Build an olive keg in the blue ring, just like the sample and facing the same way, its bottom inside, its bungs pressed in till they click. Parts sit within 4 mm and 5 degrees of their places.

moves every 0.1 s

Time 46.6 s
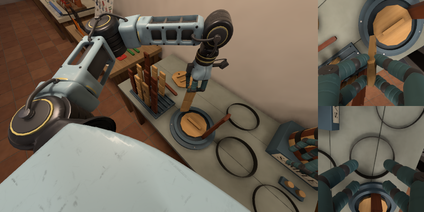C559 R615595258500600500436500423035t519474631i519526631m481526631r481474631e617547181 L540588326500600500515500401004t519510629i519490630m481489630r481510630e462542337 E532559

L555499473500454499500
L555499473500454499500
L554499472500454499500
L554500473501454499500
L553500473501454499500
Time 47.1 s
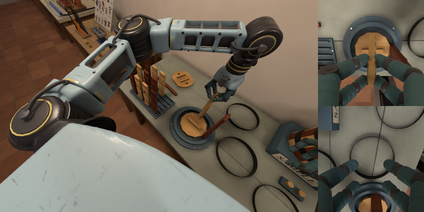C559 R615595258500600500436500423035t519474631i519526631m481526631r481474631e617547181 L559588316500600499565500424004t519510629i519490630m481489630r481510630e484540330 E532559

L551501473501456499500
L539509472500462499500
L526517471500470499500
L511521475500479499500
L502519480500487499500
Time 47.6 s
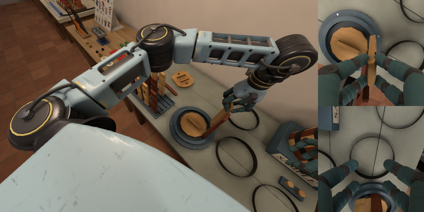C559 R615595258500600500436500423035t519474631i519526631m481526631r481474631e616547182 L574592306500600500593500463004t519510629i519490630m481489630r481510630e498541320 E532559

L498513488
hold
hold
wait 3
Lt500478488
hold
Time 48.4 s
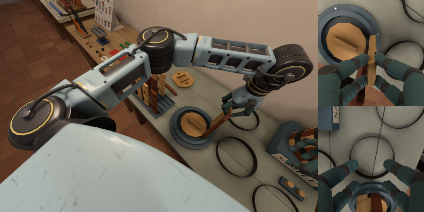C559 R615595258500600500436500423035t519474631i519526631m481526631r481474631e617547182 L574595303500600500595500469004t519510630i519490630m481489630r481510630e499543320 E532559

L498500500
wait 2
L494500499500499500500
L490501498
L486503497501498500500
L486505497501498500500
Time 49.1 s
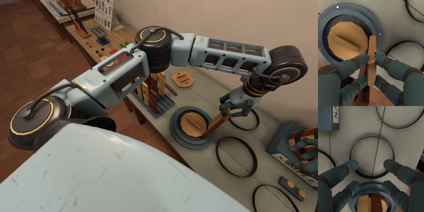C559 R615595258500600500436500423035t519474631i519526631m481526631r481474631e617547181 L571596302500600500595500470004t519510630i519490630m481489630r481510630e497543322 E532559

L489507496500498500500
L493507497
L497507497
L499506498
L499506499
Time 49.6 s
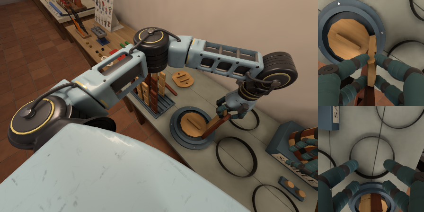C559 R615595258500600500436500423035t519474631i519526631m481526631r481474631e617547181 L570599301500600500596500471004t519510630i519490630m481489630r481510630e496544323 E532559

L499506499
L499507499
L499509499
L499509500
L498509500
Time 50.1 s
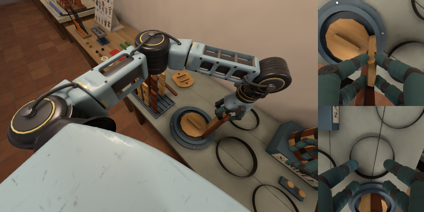C559 R615595258500600500436500423035t519474631i519526631m481526631r481474631e617547181 L570602301500600500596500471004t519510630i519490630m481489630r481510630e496546323 E532559

L498506500
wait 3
Lt500484492i500528483m500527484r500472483
Lt500494498i500510496m500510496r500490496
Lt500501500i500499500m500499500r500501500
L498502499t500503500i500497500m500497500r500503500
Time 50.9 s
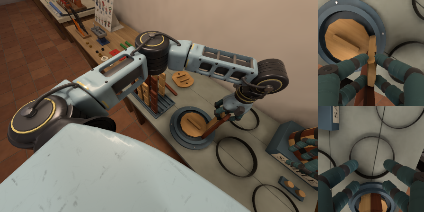C559 R615595258500600500436500423035t519474631i519526631m481526631r481474631e617547182 L570603302500600500596500471007t519512630i519489630m481488630r481511630e496546323 E532559

Lt500505500i500495500m500495500r500505500
Lt500508500i500491500m500492500r500509500
Lt500508501i500491501
Lt500505501i500494501m500495501
L499498500
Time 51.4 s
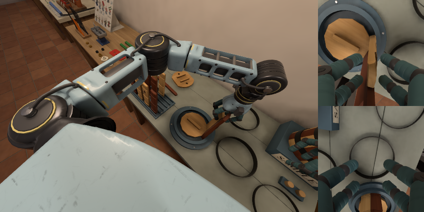C559 R615595258500600500436500423035t519474631i519526631m481526631r481474631e617547182 L570604301500600500596500471025t519521631i519480631m481480631r481520630e496546323 E532559

L499492502
L500485505r500500501
L500475511500501500500
L498470518500504500500
L487474526501514500500
